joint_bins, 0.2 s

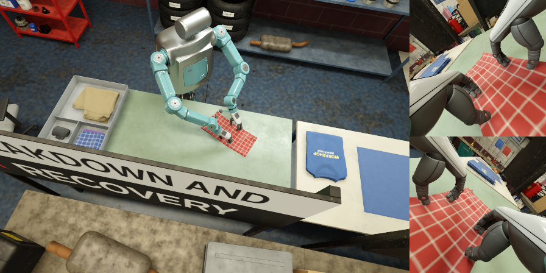R joints 75 18 -100 63 65 -30 29, 598 -58 24, -2 8 -100, 86 51 3, 43, tips 15 18 124, 21 76 126, 4 76 126. L joints 55 18 -73 82 15 -70 78, 556 64 24, 5 -8 -100, -99 -15 -4, 44, tips 15 -18 124, 21 -76 126, 4 -76 125. Torso joints 355. Base. Camera 1116 -705 1585, -35 30 -89, 58 81 5

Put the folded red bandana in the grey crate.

125 126 128 123 129 131 125 116 128 128 128 128 128 128 128 128 128 126 126 127 123 126 132 129 117 128 128 128 128 128 128 128 128 128 128 128 128 128
